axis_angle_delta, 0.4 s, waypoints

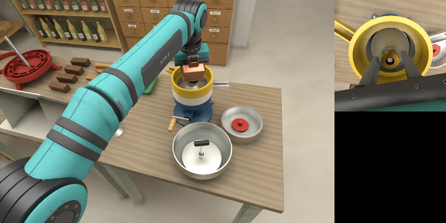R 835 -269 209, 0 0 -100, 21 -98 0, 45. Camera 274 -343 721, 60 20 -78, 18 -98 -12

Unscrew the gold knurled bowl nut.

position: 0.0 0.0 0.0; rotation: 0.11 -0.10 -0.99 1.1
